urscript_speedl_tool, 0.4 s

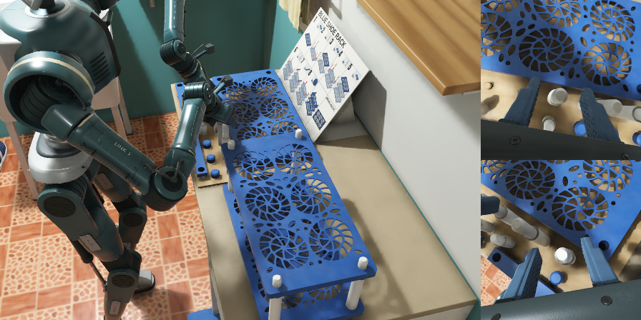R -54 927 1152, 30 82 49, 85 0 -52, 48. L -86 926 1289, 56 82 14, 23 1 -97, 48. Base. Camera 1086, -1 69 73, 100 1 0

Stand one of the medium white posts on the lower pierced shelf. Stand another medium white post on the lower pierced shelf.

speedl(in_tool([-0.053, 0.001, 0.075, 0.00, 0.00, 0.00]), a=5) # right
rq_move(184) # right
speedl(in_tool([-0.055, 0.002, 0.078, -0.01, 0.00, -0.01]), a=5) # left
rq_move(184) # left
set_base([0.000, 0.000, 0.000])
